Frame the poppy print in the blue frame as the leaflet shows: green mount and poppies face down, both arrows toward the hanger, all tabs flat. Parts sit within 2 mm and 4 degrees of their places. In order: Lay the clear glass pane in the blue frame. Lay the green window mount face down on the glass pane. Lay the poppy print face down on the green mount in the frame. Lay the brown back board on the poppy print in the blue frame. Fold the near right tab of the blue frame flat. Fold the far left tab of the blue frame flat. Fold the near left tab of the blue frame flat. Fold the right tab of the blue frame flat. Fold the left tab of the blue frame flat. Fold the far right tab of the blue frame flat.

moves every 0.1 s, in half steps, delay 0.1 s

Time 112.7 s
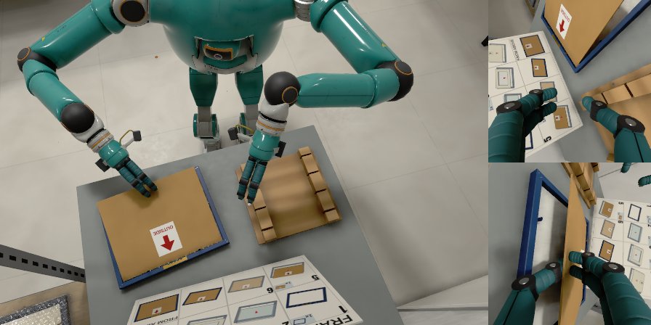C565 R444701320564552444533415458000t500491646i512506645m488506646e359687409 L508679312475574437528567568035t500527646i512474646m488474646e590657373

Rt500522488i500485492m500484492
R500502500500500502500
hold
hold
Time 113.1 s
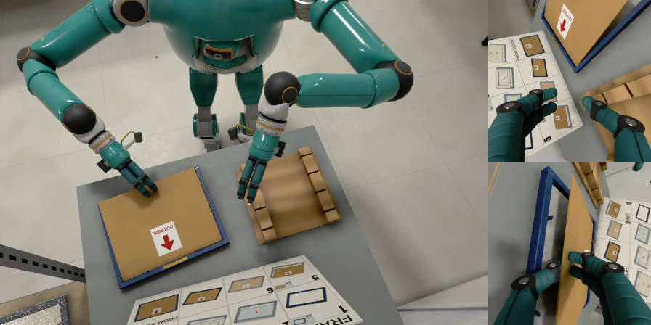C565 R444703321563555445536417458000t500490646i512505645m488506645e359687409 L508679312475574437528567568035t500527646i512474646m488474646e590657373

R500502500
R500504502498500502500
R500508502498502500500
R502508502498502498500
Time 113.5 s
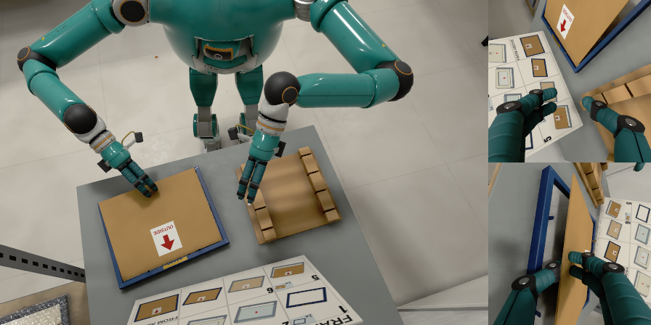C565 R444704321562554444536416459000t500490646i512506645m488506645e359687409 L508679312475574437528567568035t500527646i512474646m488474646e590657373

R503506504
R502504502498502500500i500486493
R500502500500500500500
hold
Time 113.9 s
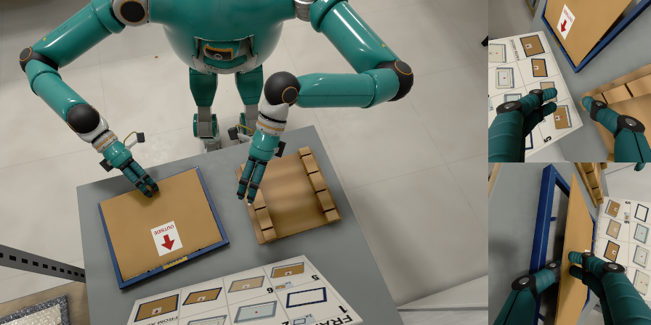C565 R444705321562552442534415460000t500490646i512506645m488506646e359689410 L508679312475574437528567568035t500527646i512474646m488474646e590657373

R498500498500498502500
hold
hold
Rt500501500i500506501m500506501
Rt500501500i500508500m500508500
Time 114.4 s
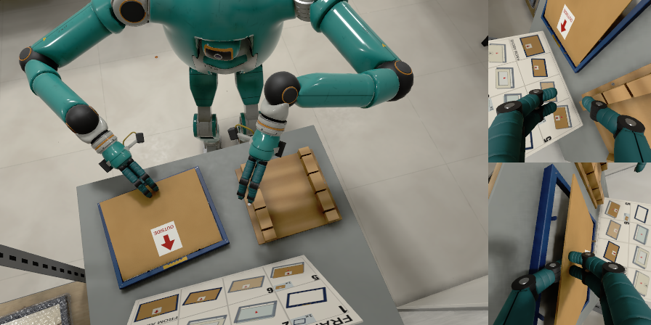C565 R444705321563553443535415460000t500490646i512506645m488506646e359688410 L508679312475574437528567568035t500527646i512474646m488474646e590657373

R500500500t500501500i500510501m500510501
Rt500501500i500510501m500510501
Ri500512502m500512502
Ri500512501m500512501
